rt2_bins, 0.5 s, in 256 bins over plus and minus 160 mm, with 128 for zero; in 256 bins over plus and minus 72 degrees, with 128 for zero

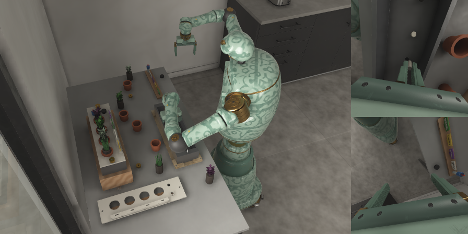R 398 -386 223, 0 0 -100, 95 30 0, 110. L 397 122 69, -1 2 -100, 87 49 0, 11. Base. Camera 159 1329 1438, 12 -68 -72, -98 -17 0

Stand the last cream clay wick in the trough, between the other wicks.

0 128 128 128 128 128 128 0 124 126 120 128 128 128 255 128 128 128
